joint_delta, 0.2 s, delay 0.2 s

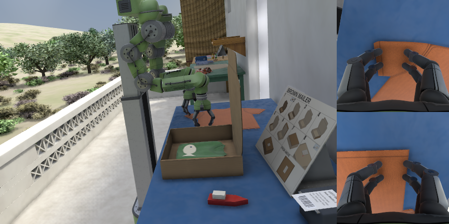R joints 3 -55 60 88 142 114 -41, 299 -210 28, 0 0 -100, -100 0 0, 46, tips 18 -31 147, 18 31 147, -18 31 147, -18 -31 147. L joints -40 -42 27 115 43 -124 -65, 222 77 28, 0 0 -100, 86 52 0, 46, tips 18 31 147, 18 -31 147, -18 -31 147, -18 31 146. Torso joints 773. Base. Camera 337 -1742 544, -14 95 -26, 99 12 -12

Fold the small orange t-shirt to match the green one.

R505500497499502495498499t500501499i500500500m500500500r500500500 L487500499497497506510499t500500499i500500500m500500500r500501500
